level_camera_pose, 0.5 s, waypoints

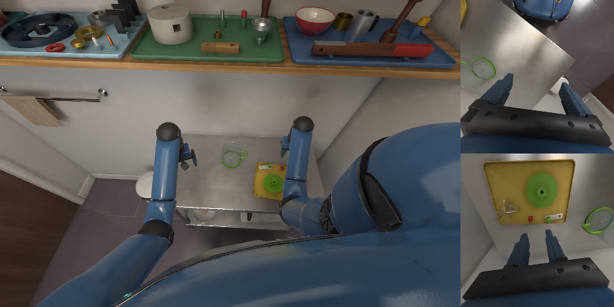R 279 742 484, 0 100 7, -100 0 1, 35. L -206 690 387, 0 100 0, -94 0 -35, 94. Base. Camera 958, 0 84 55, 100 0 0
R570685371500600507400500501035 L449673347500600500406500465094 B500500500

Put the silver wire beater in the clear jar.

R593691363511598516417500555035
